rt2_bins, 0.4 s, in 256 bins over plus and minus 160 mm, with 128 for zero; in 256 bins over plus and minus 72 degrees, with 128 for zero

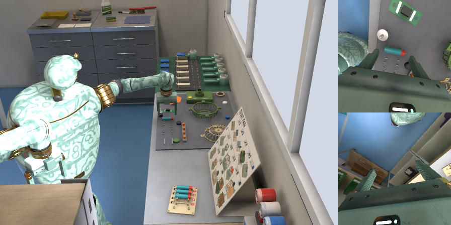R 378 -259 278, 0 0 -100, 0 100 0, 110. L 164 629 57, -1 1 -100, 77 64 0, 83. Base. Camera 1338 -746 1113, -56 66 -50, 78 63 -3

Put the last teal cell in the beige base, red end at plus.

0 128 128 128 128 128 128 0 128 128 123 128 128 127 63 128 128 128
